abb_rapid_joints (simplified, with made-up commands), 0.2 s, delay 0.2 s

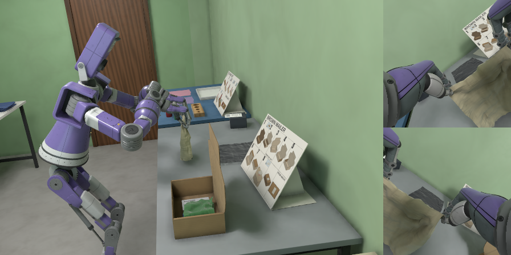R joints 85 36 -60 121 25 -91 64, 546 -82 224, 26 1 -96, 96 2 26, 0, tips 16 40 125, 23 51 126, 8 49 126, -13 47 122. L joints 72 36 -44 123 23 -91 50, 544 109 222, 26 -1 -97, -96 8 -26, 0, tips 18 -41 125, 23 -52 126, 8 -48 126, -12 -47 122. Torso joints 443. Base. Camera 492 -1744 779, 5 94 -33, 99 -8 -9
T_ROB_R: MoveAbsJ [84.8,36.1,-60.0,121.1,24.8,-91.2,63.7], v10, fine, tool0;
T_ROB_R: g_MoveTo 0.0;
T_ROB_R: Set_thumb [16.2,40.0,125.3];
T_ROB_R: Set_index [22.5,51.2,126.0];
T_ROB_R: Set_middle [7.8,49.0,126.4];
T_ROB_R: Set_ring [-12.6,47.0,121.8];
T_ROB_L: MoveAbsJ [72.5,35.6,-44.4,122.9,23.3,-90.7,49.7], v10, fine, tool0;
T_ROB_L: g_MoveTo 0.0;
T_ROB_L: Set_thumb [18.0,-40.5,125.3];
T_ROB_L: Set_index [23.1,-52.4,126.3];
T_ROB_L: Set_middle [7.8,-48.3,126.0];
T_ROB_L: Set_ring [-12.4,-47.1,121.5];
Set_torso [443.2];
Set_base [0.0,0.0,0.0];

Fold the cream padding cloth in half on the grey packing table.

T_ROB_R: MoveAbsJ [88.5,35.6,-58.1,121.9,25.6,-93.9,63.5], v150, fine, tool0;
T_ROB_R: Set_thumb [18.9,74.1,108.5];
T_ROB_R: Set_index [18.8,31.7,117.0];
T_ROB_R: Set_middle [5.1,37.6,120.1];
T_ROB_R: Set_ring [-12.6,47.2,121.8];
T_ROB_L: MoveAbsJ [76.7,33.4,-43.4,123.9,21.2,-95.9,51.3], v150, fine, tool0;
T_ROB_L: Set_thumb [19.2,-74.9,108.4];
T_ROB_L: Set_index [19.4,-32.3,116.9];
T_ROB_L: Set_middle [4.6,-38.4,120.5];
T_ROB_L: Set_ring [-12.4,-47.8,121.5];
Set_base [0.0,-0.2,0.0];
